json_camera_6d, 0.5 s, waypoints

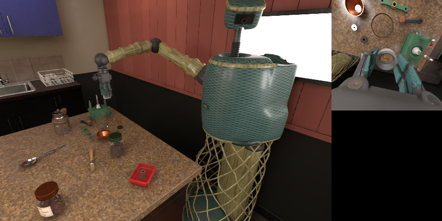R -422 -122 1262, 1 91 41, -65 -30 70, 52. Base. Camera 637, 0 -91 -41
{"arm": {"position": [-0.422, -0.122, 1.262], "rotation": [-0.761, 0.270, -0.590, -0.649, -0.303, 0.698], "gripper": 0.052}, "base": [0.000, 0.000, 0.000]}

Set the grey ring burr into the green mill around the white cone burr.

{"arm": {"position": [-0.531, -0.164, 1.341], "rotation": [-0.753, 0.274, -0.599, -0.658, -0.307, 0.687], "gripper": 0.042}, "base": [0.000, 0.000, 0.000]}
